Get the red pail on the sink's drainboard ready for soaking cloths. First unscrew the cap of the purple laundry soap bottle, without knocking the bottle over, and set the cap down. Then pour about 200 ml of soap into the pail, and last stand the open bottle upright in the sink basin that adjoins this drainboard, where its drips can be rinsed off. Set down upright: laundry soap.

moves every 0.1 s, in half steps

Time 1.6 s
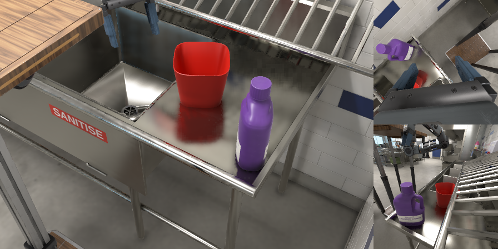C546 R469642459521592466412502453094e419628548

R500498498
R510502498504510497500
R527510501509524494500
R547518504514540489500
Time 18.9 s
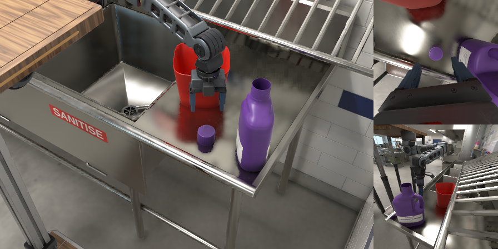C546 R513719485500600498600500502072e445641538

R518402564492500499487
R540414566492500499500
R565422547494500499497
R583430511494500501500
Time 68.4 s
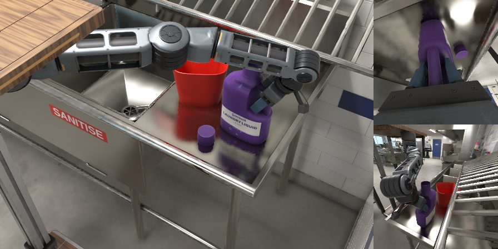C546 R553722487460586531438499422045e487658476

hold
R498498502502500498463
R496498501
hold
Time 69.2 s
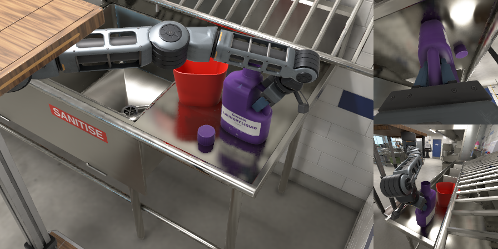C546 R553722487460587530438499422028e487657476

R496494499
R493470493500500500500
R489442482
R473416462500496502500
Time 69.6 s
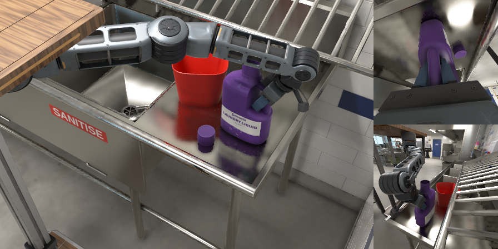C546 R552719486462588529438499422028e486654481

R453402443503494504500e487418531
R435412434503494504500e481400532
R419428444503494504500e476402537
R404454473505494505500e463426555
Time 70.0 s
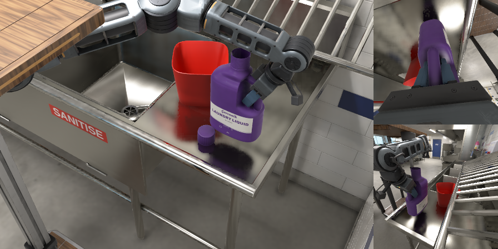C546 R543705475461588527441499419028e481636491

R394466507505494505500e453442576
R392476534e446454583
R395482548503496506500e441460580
R397488551503496506500e440464572
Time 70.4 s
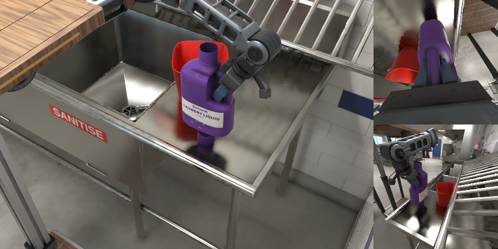C546 R518701478460588526444499417028e469625509

R398490553503496506500e436480575
R399488557503496506500
R401490561
R406490564503496506500
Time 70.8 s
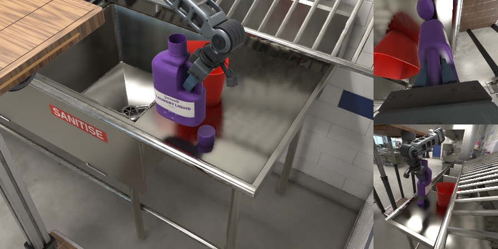C546 R500702488459588525446499416028e453621525

R409492569
R412494573503496506500
R412494575
R414494573503496506500
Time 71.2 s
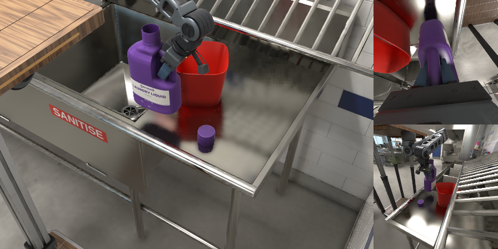C546 R481703502459588524448499415028e434617537

R414494575e413504544
R419500578503496506500e407526549
R422508583e413524538
R434518585501496506500e425508524
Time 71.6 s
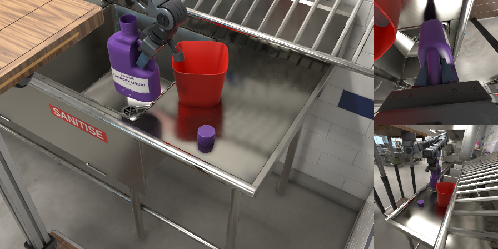C546 R461705521459588524450500414028e413620547

R443526588501496506500e446478504
R451532590503494506500e466468494
R456532591e482464489
R459538589503496506500e494478491
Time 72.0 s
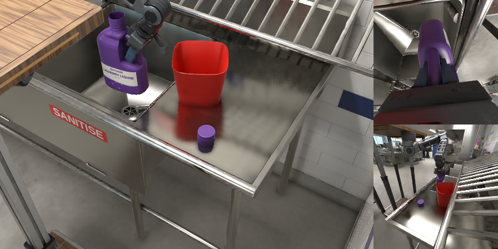C546 R451713537458588522452499412028e401616548

R460546584503496506500e505488493
R465562574503496506500e520506498
R472574558e535524504
R478584545503498506500e542542509
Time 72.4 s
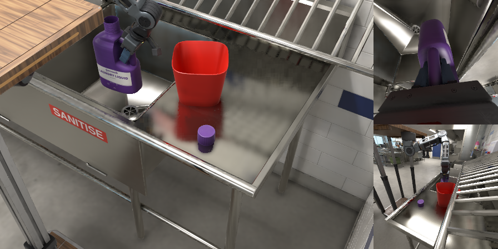C546 R443727553457588521454499411028e401617548

R480590536e547552510
R483594530503498506500e550560509
R484596525503498506500e545568510
R484598521e537582512
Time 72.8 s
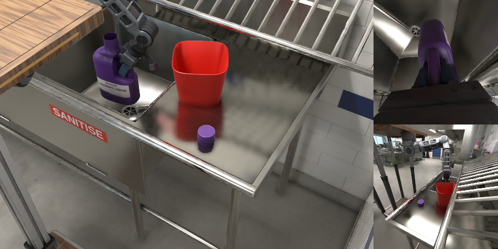C546 R438752562457588521455499411028e407629551

R485598517e517598515
R484600515e495616517
R484600511
R487596508
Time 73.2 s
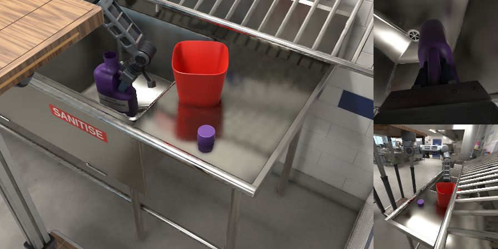C546 R434775565457588521455499411028e406651554

R496588503e457648500
R500570500e440648495
R495550497e463604488
R502518500
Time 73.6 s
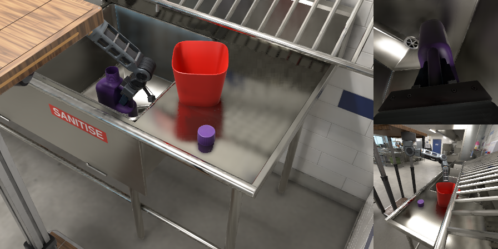C546 R434792566457588521455499411028e397675553

R501500496
hold
R501488496503500508500
hold
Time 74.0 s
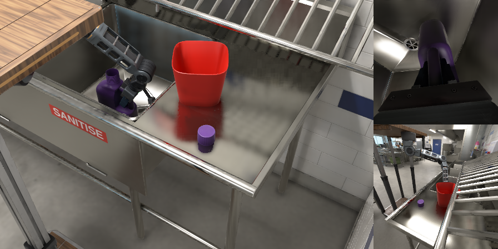C546 R433794566456588521456499410028e397677553

R502488498503500508500
hold
hold
R500488498503500506500
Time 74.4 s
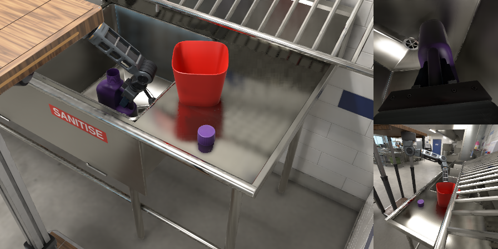C546 R434794566455587521456499410028e397677553

hold
hold
hold
hold
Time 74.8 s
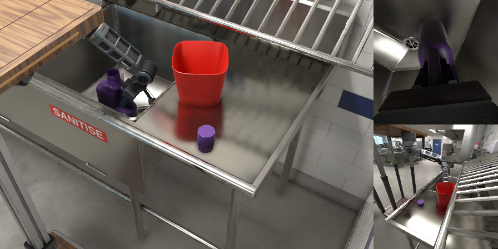C546 R433794566455587521456499410028e398677553

hold
hold
R500510498e495530493
R500530498e485556484
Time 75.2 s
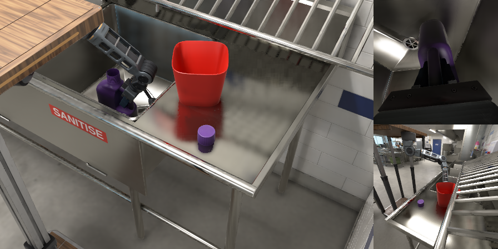C546 R434795566455587522456499410028e397679552

R497536496e487562482
R500524500e493548483
R503518495503500506500e503536485
R511512492e516520489
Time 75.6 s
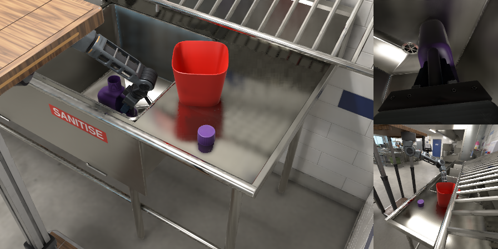C546 R434803566455587522456499410028e394691549

R515510491e525510491
R517506491e525510491
R511498492e517506495
Re510502498
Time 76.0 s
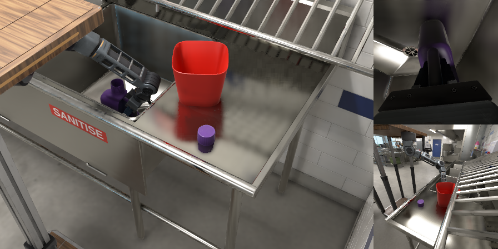C546 R436806565454586522456499410028e398694547

hold
R501498496
hold
hold
